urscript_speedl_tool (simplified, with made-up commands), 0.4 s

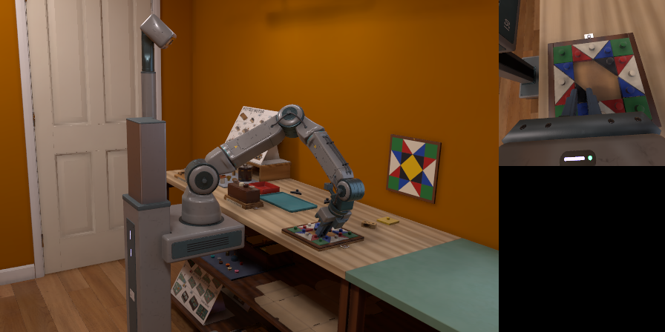R 267 570 1583, -29 82 49, 86 0 51, 17. Base. Camera 604, 1 21 98, 100 -2 0

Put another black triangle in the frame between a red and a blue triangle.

speedl(in_tool([0.048, 0.015, -0.040, 0.00, -0.02, 0.00]), a=5)
rq_move(217)
set_base([0.000, 0.000, 0.000])
